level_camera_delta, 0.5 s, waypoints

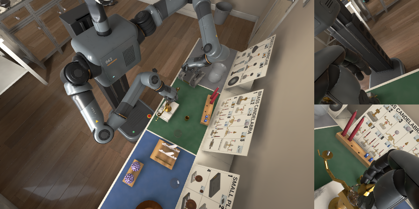R 74 800 452, 1 100 1, 98 -1 -18, 19, tips 16 29 123, 25 65 124, 6 63 125, -13 41 58. L 207 726 602, 0 100 1, 96 1 -28, 45, tips 17 -16 124, 26 -77 125, 6 -78 125, -13 -40 67. Base. Camera 996, 0 89 45, 100 0 0

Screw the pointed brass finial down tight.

R501499501499542499485t503511498i500496499m500495498r500501498 L500500500500500500501t500500500i500500500m500500500r500500500
